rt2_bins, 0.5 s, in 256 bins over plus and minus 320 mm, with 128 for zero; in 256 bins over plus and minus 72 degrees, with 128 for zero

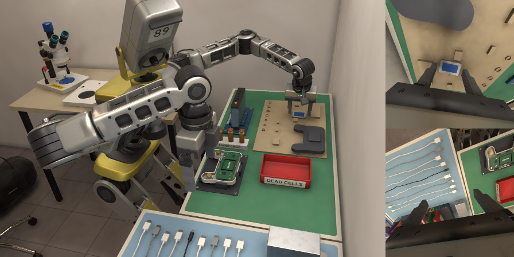R 354 -317 247, 0 0 -100, 0 100 0, 110. L 486 347 35, -2 26 -97, -100 -4 1, 60. Base. Camera 607 -848 738, -37 75 -54, 92 39 -9

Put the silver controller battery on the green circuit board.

0 128 128 128 128 128 128 0 128 128 126 128 128 128 115 128 128 128
